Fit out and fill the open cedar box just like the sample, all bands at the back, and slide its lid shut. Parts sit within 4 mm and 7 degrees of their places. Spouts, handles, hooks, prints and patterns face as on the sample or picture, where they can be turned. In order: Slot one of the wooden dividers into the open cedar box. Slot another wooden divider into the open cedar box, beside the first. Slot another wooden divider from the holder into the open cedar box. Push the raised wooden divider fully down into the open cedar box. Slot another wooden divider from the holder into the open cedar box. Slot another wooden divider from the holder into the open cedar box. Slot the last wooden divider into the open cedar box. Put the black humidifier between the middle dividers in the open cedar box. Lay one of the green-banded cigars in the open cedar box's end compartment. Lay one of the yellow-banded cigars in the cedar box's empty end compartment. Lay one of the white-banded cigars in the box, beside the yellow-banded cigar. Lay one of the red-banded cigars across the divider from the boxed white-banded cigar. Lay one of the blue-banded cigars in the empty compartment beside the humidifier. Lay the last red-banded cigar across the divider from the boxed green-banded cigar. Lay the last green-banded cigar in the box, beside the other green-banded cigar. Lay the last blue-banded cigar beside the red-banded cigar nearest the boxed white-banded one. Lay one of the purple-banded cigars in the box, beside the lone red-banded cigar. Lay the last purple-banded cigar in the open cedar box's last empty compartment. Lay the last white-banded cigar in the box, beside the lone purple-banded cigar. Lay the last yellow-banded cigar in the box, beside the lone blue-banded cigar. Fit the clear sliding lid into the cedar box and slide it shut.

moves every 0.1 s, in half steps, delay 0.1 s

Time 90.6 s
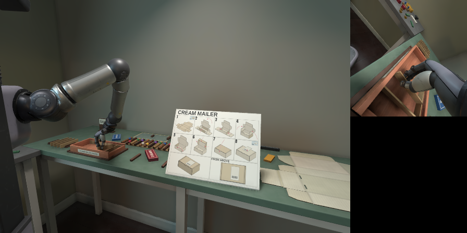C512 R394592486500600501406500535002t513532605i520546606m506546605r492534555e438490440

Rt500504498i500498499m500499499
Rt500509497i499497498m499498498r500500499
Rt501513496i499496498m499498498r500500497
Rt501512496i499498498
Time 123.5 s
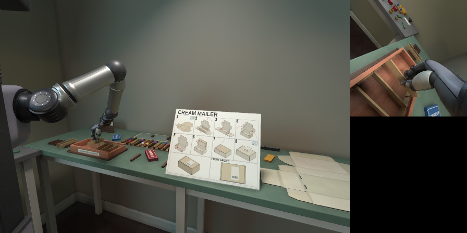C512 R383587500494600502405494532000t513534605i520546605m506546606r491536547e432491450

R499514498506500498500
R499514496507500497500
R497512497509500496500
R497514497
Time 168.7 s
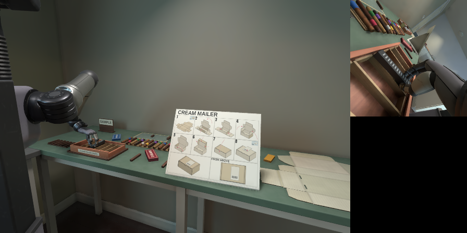C512 R382591492522597486593475473014t512526604i520552605m506553606r492536546e390500475

R499498496500504500500t503510497
R499496496500508500500
R499496496498512501500
R499496496496512501500
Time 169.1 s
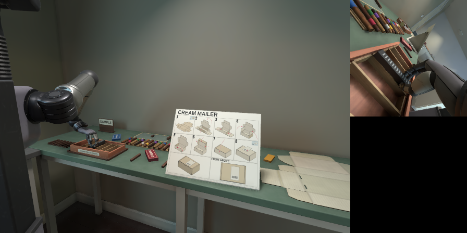C512 R382591491522597485592475470014t513526604i520552605m506553606r492536546e391500475

R499498496494510502500
R499498496494508502500
R499498498494506502500
R499498498494506502500
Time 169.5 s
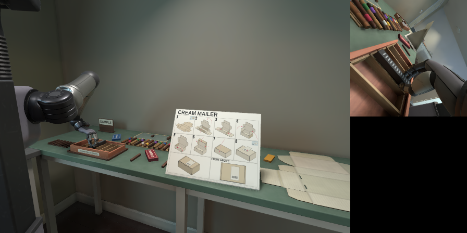C512 R382590491519596481590475465014t513526604i520552605m506553605r492536546e392501475

R500500500493504503500
R500500500490502502500
hold
hold
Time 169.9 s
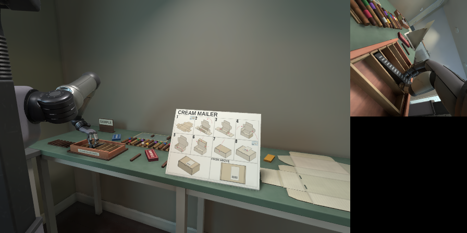C512 R382591491518596477590474465014t513526604i520552605m506553605r492536546e393502475

hold
hold
R500502500
R501504502t502507498i499495498
Rt501502500i500498500m500499500
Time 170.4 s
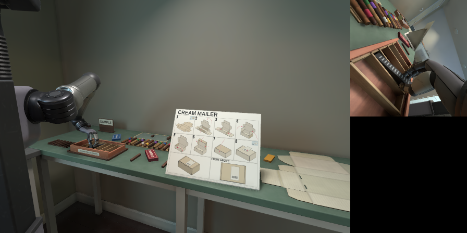C512 R382591491518595476590474465014t513526604i520552605m506553605r492536546e392503476

R500504500t500499500i500501500m500501500
Rt501498500i500502500m500502500
Rt501496500i500503500m500503500
hold
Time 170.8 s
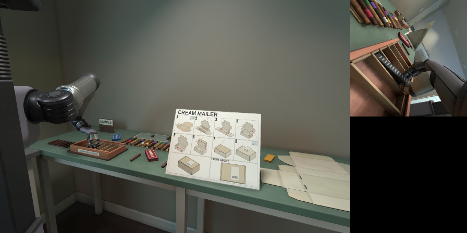C512 R382591491518595476590474465017t512525603i521555606m506555606r492536546e392503476

hold
Rt501495501
Rt501494501
hold
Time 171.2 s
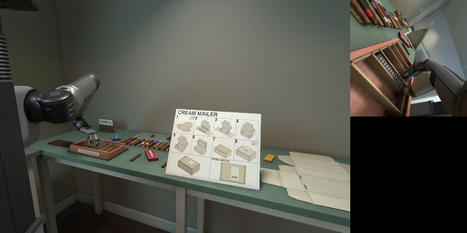C512 R382591491518595476590474465018t512525603i521556606m506556606r492536546e392503476

Rt502493502
Rt502493502
Rt502492502
hold
Rt503491502
R497500499
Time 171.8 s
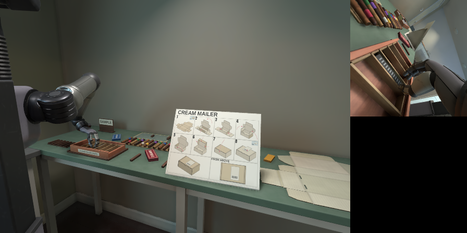C512 R382591491518595476590474465019t512524604i521556606m506557606r492536546e392503476

R497496499t503490501
R497484499500500500500t501497500i500502499m500501499r500499502
R499464498t499504499r500499504
R519454499503500501500t498506500i499501500r500498506
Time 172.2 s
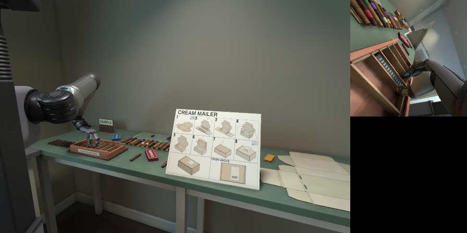C512 R382590492518595476590474465028t515516605i521556605m506557605r492535547e393503475

R550452507505500502500r500498505
R584462513507500506500r500499505
R611476518509498507500r500500503e580460474
R625488519509498507500
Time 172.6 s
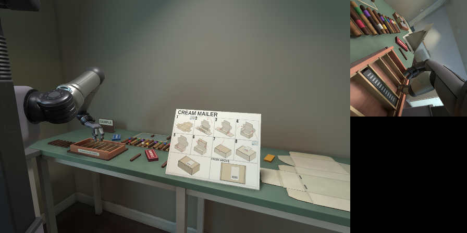C512 R391583493516596478591477464023t513521605i520557605m506557605r492533554e399496473

R629496520511498507500
R631498519511498507500
R631498519512498508500
R631498519512500508500
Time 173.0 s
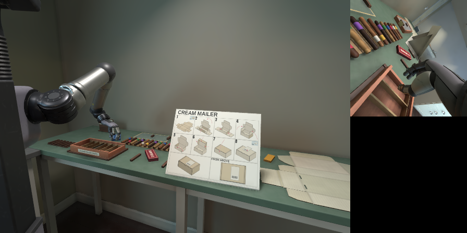C512 R413582497511598485592484464023t513522605i520557605m506557605r492534555e414492468

R631498519511500507500
R631498519511500507500
R631498519511498507500
R632500521512498508500
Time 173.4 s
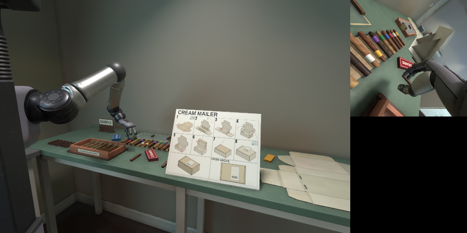C512 R438582501506599491593492464023t513522605i520557605m506557605r492534555e432492459

R631500519514498508500
R627510519513498506500
R615526516510498505500
R595538513
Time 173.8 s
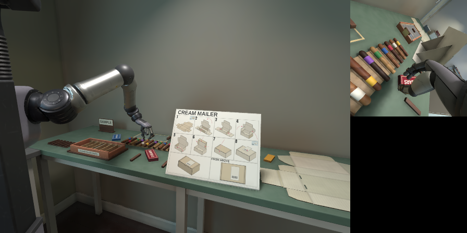C512 R460584505501600498593499464023t513522605i520557605m506557605r492534555e441496453

R568544511505500502500
R541534506
R518520504
hold
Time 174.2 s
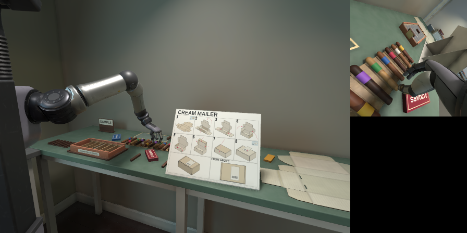C512 R469590507500600500593501464023t513522605i520557605m506557605r492534555e443501454

hold
hold
R487510500
R480524503
R479534506
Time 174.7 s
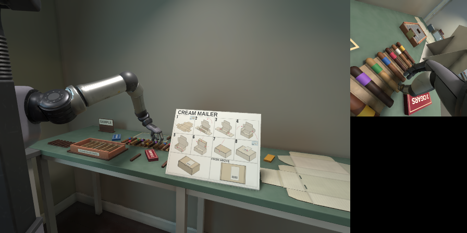C512 R468592507500600500593501464023t513522605i520557605m506557605r492534555e443502455

R487536505t500505500i500495500m500497501
R492528501t500506500i500494500m500496501
R497518499500502500500t500506500i500494500m500495500
Rt500506500i500494500m500495500
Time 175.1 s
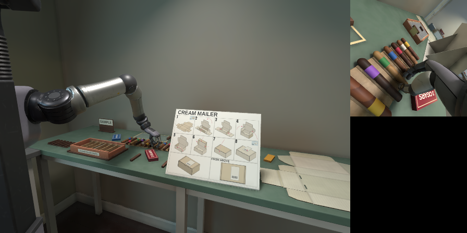C512 R466596508500600500593500464014t513526605i520553606m506554605r492534555e441505458

Rt500506500i500494500m500495500
Rt500502499i500498499m499500500
Rt501508497i499496498m500499499
Rt501510497r500500498
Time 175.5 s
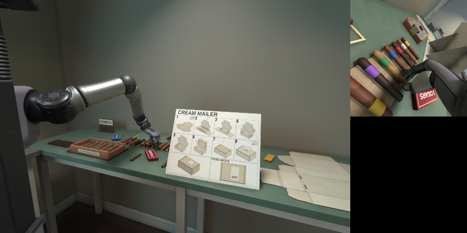C512 R466597508500600500593500463011t513527605i520550606m505551605r492534555e441505458

hold
Rr500500497
R499504498i499495498m500498499
R499500498
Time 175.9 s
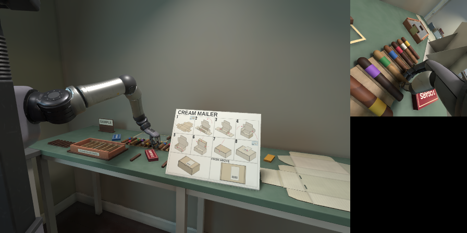C512 R466597508500600500593500463011t513528605i520551606m506551605r492534552e441505458

R499488498t501508497r500500498
R499470498
R497440499
R495406498t501508498r500501498
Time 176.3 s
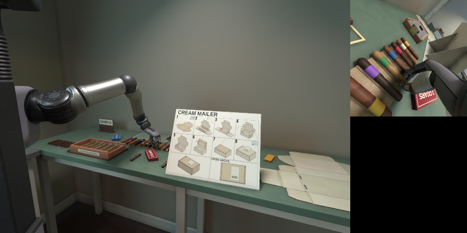C512 R466596508500600500593500463010t513528605i520551605m506551604r492534551e442504457

R473402495497500499500
R433422493496500501500
R397452492494500502500
R374476490493500503500
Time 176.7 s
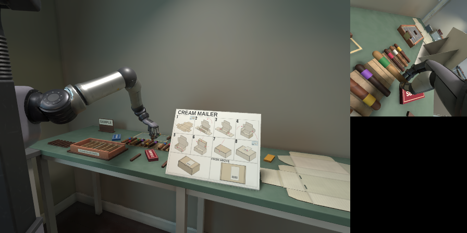C512 R460581507499600499593500463010t513528605i520551605m506551604r492535549e441495453

R364490489492500501500
R361498488491500504500e443480536
R361500488491498504500
R361500488491500504500
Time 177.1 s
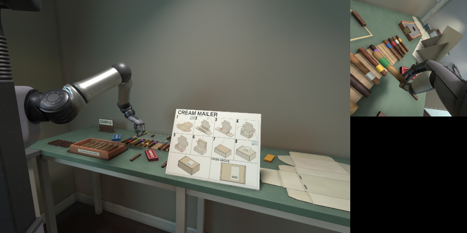C512 R441579506498600496593500464010t513528605i520551605m506551604r492535549e435492457

R361498488493500503500
R361498488493500503500
R361498488493500505500
R361498488491500505500
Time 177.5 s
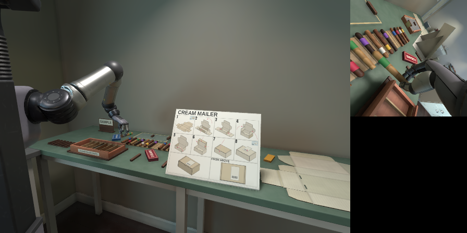C512 R414579504497599490593499464010t513528605i520551605m506551604r492535549e421490465

R361500488491500505500
R360500486491500504500
R361500488493500503500
R361498488493500503500
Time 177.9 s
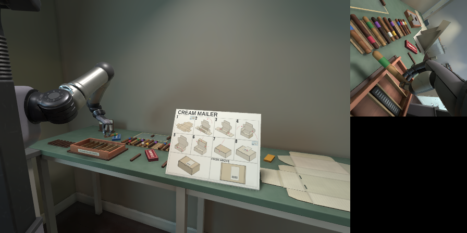C512 R391579502495599485593500464010t513528605i520551605m506551604r492535549e407492470

R363500488493500505500
R367504488493500505500
R384508488495500504500
R409512491494500502500
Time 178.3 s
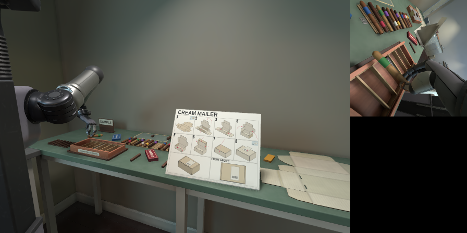C512 R371579501493598482593500464010t513528605i520551605m506551604r492535549e396496473

R440512493
hold
hold
hold
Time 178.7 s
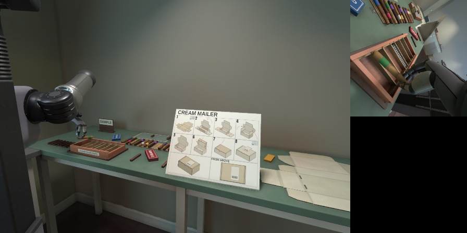C512 R359581499493598479593499464010t513528605i520551605m506551604r492535549e387500474

R499498498
hold
R499500498
R499512498502500499500
R499526498504502499500
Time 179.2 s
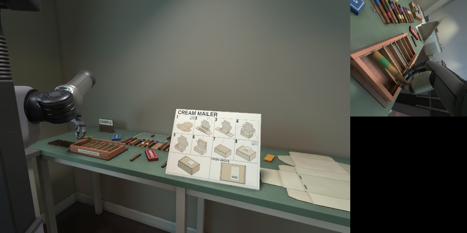C512 R359582499492598479593500464010t513528605i520551605m506551604r492535549e387501474

R499536498
R499538498504502499500
R499536498
R499534498t501506498i500497499r500501500
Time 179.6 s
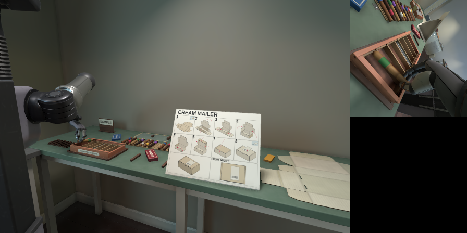C512 R359587499493598481593500463010t513528605i520551605m506551604r492535549e386503475

R499524498t500502500i500499500m500499500
R500516500t500499500i500501500m500501500r500499500
Rt500498500i500502500m500502500r500499500
R500502500t501497500i500503500m500504500
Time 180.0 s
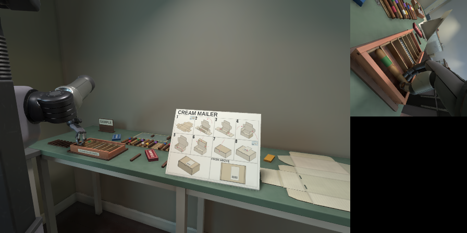C512 R359591499493598481593500463012t512527605i520552605m506552605r492535549e385506476

Rt501496500i500504500m500504500
Rt500496500m500502500r500500503
Rr500499505
Rm500501501
